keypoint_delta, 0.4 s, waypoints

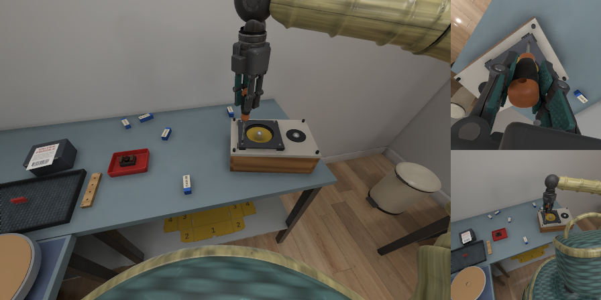R 63 274 466, 1 100 -1, -61 2 79, 30. Base. Head 3 46. Camera 568, 0 72 70, 100 0 0

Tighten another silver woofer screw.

R500500500489502542510500464 B500500500
